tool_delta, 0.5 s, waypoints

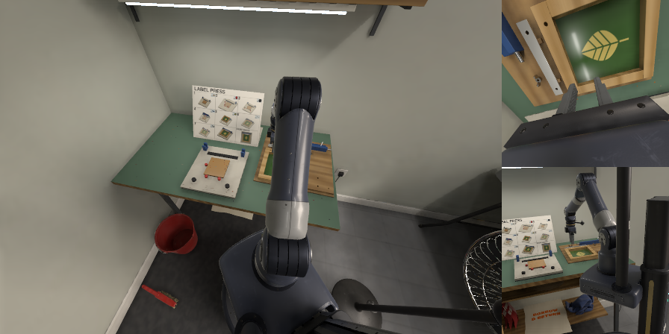R 125 634 630, 0 100 0, -23 0 -97, 35. Base. Camera 729, 0 79 62, 100 0 0

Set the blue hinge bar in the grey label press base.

R664389503501500501502 B500500500
